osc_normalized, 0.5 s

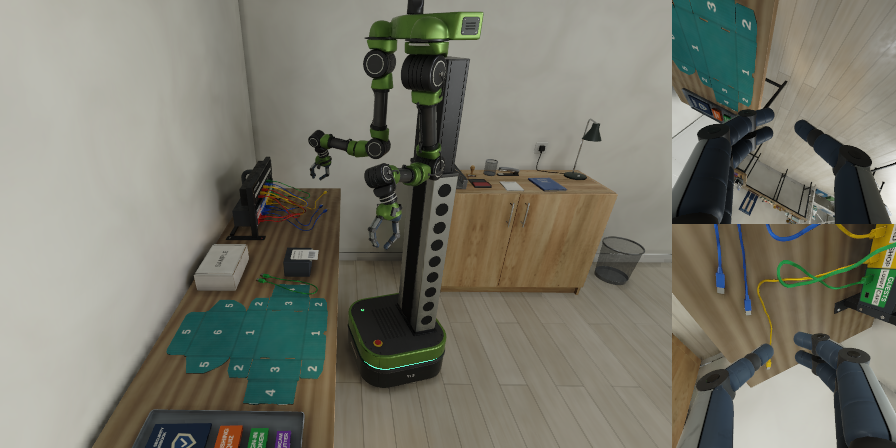R 328 -489 974, 25 -34 -91, 86 -36 37, 22, tips 0 -20 146, 12 19 147, -12 19 147. L 281 427 1050, 33 34 -88, -94 6 -33, 22, tips 0 20 146, 12 -19 147, -12 -19 147. Base. Camera 691 1462 1706, -21 -86 -46, -97 24 -1

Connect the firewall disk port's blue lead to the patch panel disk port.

[-0.062, 0.012, -0.513, 0.329, 0.293, -0.147, 0.65, 0.000, 0.000, 0.000, 0.000, 0.000, 0.000, 0.000, 0.000, 0.000, 0.002, -0.002, 0.000, 0.000, 0.000, 0.000, 0.65, 0.000, 0.000, 0.000, 0.000, 0.000, 0.000, 0.000, 0.000, 0.000, 0.000, 0.000, 0.000]
